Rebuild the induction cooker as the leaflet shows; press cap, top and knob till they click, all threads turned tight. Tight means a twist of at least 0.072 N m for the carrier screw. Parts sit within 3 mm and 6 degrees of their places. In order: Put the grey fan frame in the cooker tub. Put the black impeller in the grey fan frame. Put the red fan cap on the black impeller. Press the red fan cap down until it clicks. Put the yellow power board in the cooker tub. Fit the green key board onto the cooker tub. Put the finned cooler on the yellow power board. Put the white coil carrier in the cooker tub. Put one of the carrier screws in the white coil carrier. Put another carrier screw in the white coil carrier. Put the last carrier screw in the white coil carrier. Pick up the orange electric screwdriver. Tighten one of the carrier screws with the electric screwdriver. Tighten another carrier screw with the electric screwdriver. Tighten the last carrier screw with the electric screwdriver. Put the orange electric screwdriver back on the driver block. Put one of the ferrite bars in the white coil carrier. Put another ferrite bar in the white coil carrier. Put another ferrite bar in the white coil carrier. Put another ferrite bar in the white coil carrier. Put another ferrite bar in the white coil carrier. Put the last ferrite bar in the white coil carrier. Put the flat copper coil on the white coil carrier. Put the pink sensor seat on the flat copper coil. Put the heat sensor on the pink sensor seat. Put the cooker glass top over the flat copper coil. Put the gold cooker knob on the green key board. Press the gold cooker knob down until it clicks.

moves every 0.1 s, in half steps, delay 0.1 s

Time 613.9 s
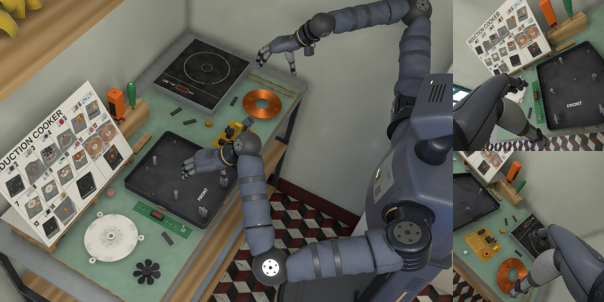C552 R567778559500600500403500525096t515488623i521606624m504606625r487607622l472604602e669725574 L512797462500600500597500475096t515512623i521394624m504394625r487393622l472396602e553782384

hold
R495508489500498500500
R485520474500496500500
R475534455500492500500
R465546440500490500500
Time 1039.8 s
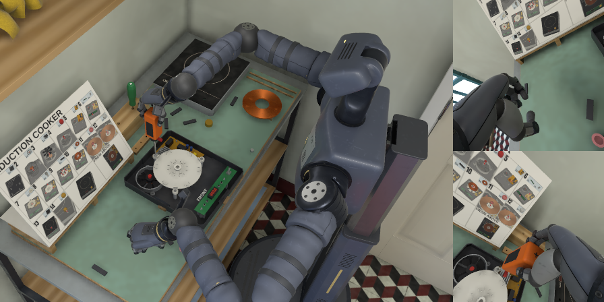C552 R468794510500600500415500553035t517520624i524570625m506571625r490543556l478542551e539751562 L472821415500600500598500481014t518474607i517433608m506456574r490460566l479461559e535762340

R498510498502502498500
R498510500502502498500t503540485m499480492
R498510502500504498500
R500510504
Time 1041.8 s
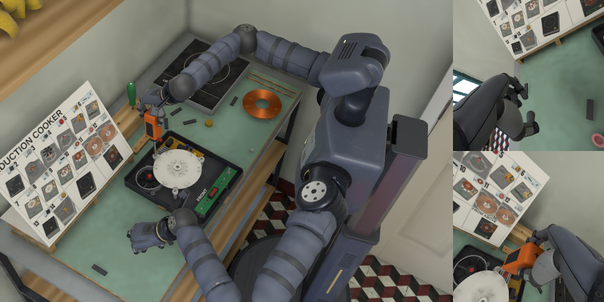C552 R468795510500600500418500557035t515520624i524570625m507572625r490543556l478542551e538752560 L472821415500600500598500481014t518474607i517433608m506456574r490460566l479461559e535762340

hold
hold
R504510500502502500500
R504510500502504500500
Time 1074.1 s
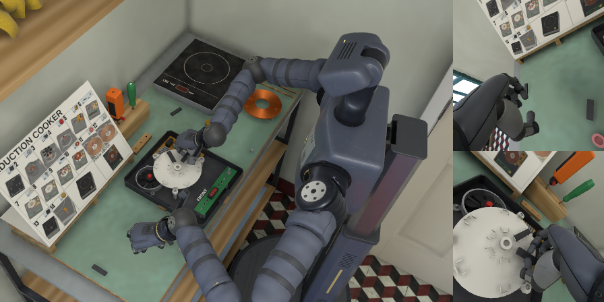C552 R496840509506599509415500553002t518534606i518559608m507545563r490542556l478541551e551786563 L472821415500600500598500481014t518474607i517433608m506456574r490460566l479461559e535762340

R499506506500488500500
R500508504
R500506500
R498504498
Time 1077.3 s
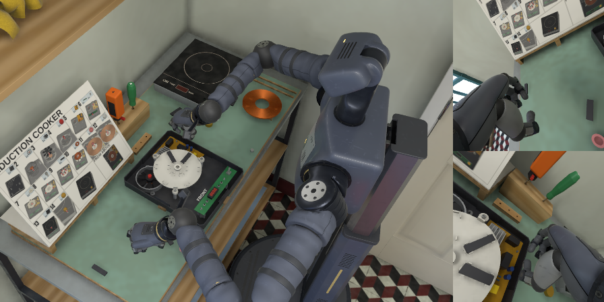C552 R491836533505600508418500557006t518531606i518562607m507543574r490541565l479539559e559780576 L472821415500600500598500481014t518474607i517433608m506456574r490460566l479461559e535762340

R482500603500514500500
R480500602500514500500
R480504602498512502500
R482508599498512502500
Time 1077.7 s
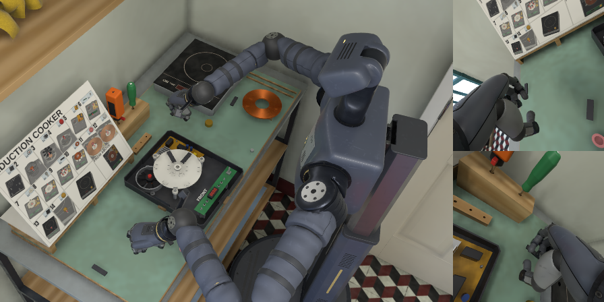C552 R486836554505600506424500565006t518531606i518562607m507543574r490541566l479539559e566776583 L472821415500600500598500481014t518474607i517433608m506456574r490460566l479461559e535762340

R487520581500510502500
R489534557500508502500e506502503
R494542536
R495544522500504500500
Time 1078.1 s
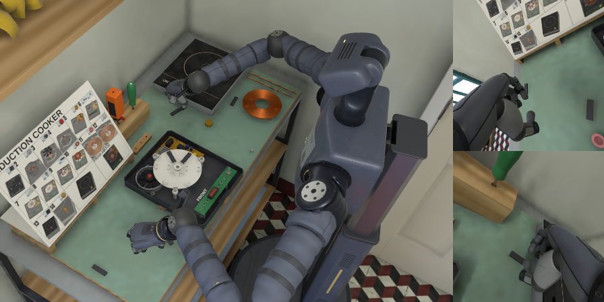C552 R484840569505600505428500569006t518531606i518562607m507543574r490541566l479539559e570775586 L472821415500600500598500481014t518474607i517433608m506456574r490460566l479461559e535762340

R499546510
R500540502
R500522498
R500506500
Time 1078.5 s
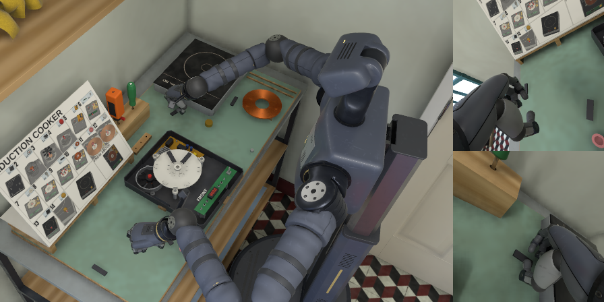C552 R483850572506600505429501571006t518531606i518562607m507543574r490541566l479539559e570779584 L472821415500600500598500481014t518474607i517433608m506456574r490460566l479461559e535762340

hold
hold
R502508500
R502516500502502502500
R502520500
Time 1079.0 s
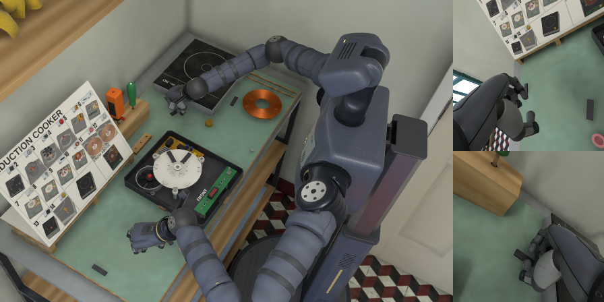C552 R483851572505600505429500571006t518531606i518562607m507543574r490541566l479539559e570780584 L472821415500600500598500481014t518474607i517433608m506456574r490460566l479461559e535762340

R502516500500502500500
R502510500
hold
hold
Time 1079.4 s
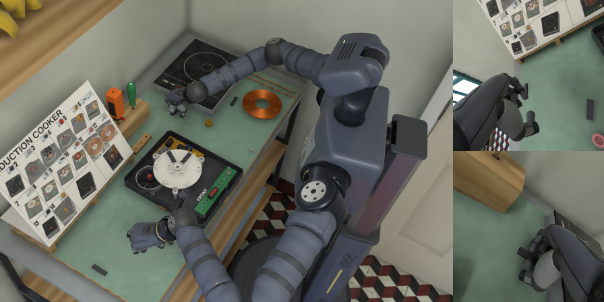C552 R483854572505600505430500571006t518531606i518562607m507543574r490541566l479539559e570781583 L472821415500600500598500481014t518474607i517433608m506456574r490460566l479461559e535762340

Rt500504500i500496500
Rt500505500
Ri501496500
Rt500498500i500499500
Rt500500499i500498499m500500499l500500499
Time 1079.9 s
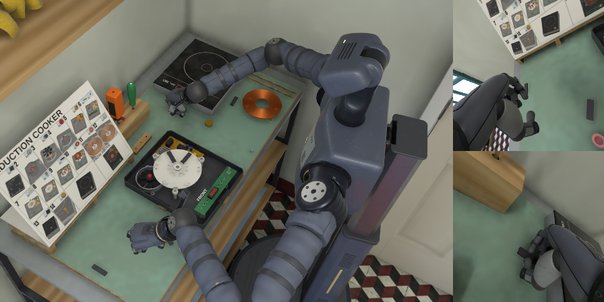C552 R483854572505600505430499572002t518534607i518560608m507543574r490541566l479539559e570781583 L472821415500600500598500481014t518474607i517433608m506456574r490460566l479461559e535762340

Rt500503498i500496498m500500497r500500497l500500497
Rt501506497i501495497
Rm500500497r500500497l501500497
Ri501494498m500500497r500500497l501501498
Rt500503499i501496499m500500497l501501498
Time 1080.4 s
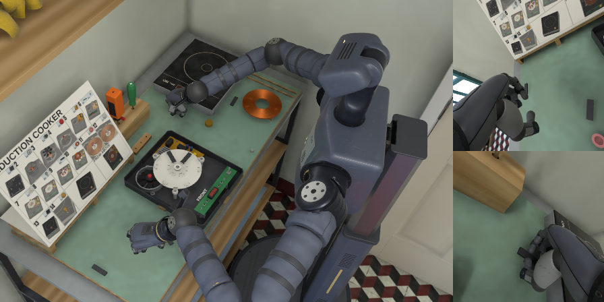C552 R484854572505600505430500572002t518534606i518559607m507543571r490541563l479539556e570781583 L472821415500600500598500481014t518474607i517433608m506456574r490460566l479461559e535762340

Rt500502500i501498500m500500497r500500497l500500498
R500498500t500503499i501497499m500500497r500501497l500500498
R500478500i500496499m500500497
R498454496i500497499m500501498r500501498l500501499
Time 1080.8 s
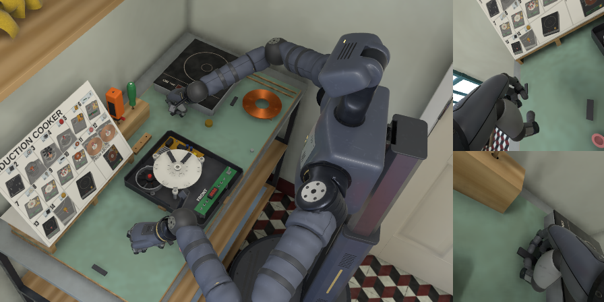C552 R484854572505600505430500572002t518534606i519559608m507544567r490541559l479540553e570781583 L472821415500600500598500481014t518474607i517433608m506456574r490460566l479461559e535762340

R500432486500494502500t500502499i500498499r500501499e502468516
R503424472502488500500m500500501r500501500
R508434449502478498500r500500501l500500501
R508452428502468498500t500503499i500497499
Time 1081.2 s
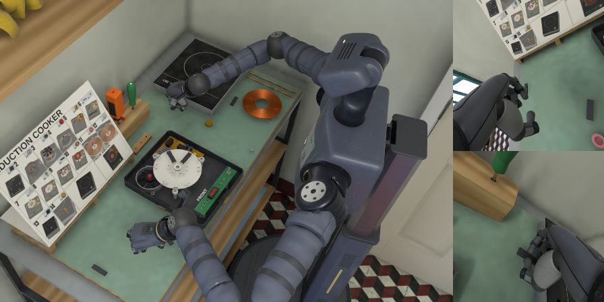C552 R484844570504600505428499570002t518534606i518559608m507544565r490542558l478541552e571776586 L472821415500600500598500481014t518474607i517433608m506456574r490460566l479461559e535762340

R510476417502464498500i501496498
R510492415504462500500
R510500413504462500500i500497499e487500492
R510500413502462498500
